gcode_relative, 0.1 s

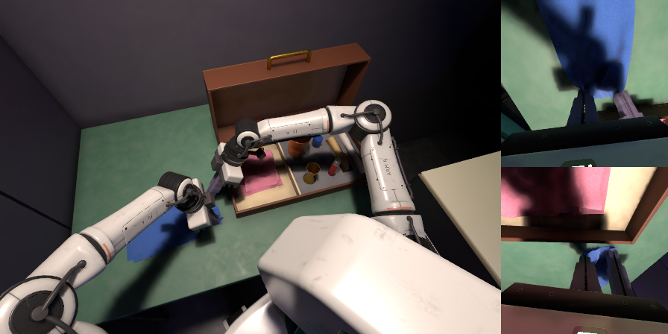R 485 2 860, 6 53 -85, -93 34 15, 2. L 414 30 836, -6 -21 -98, 95 -30 1, 3. Base. Camera 123 88 1584, 44 -29 -85, -56 -83 -1

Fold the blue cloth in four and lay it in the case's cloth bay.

T1 G91 G1 X0.4 Y0.4 Z3.9 A0.0 B0.0 C0.0 S0.0
T2 G91 G1 X-0.1 Y0.4 Z7.2 A0.0 B-0.4 C0.0 S0.0
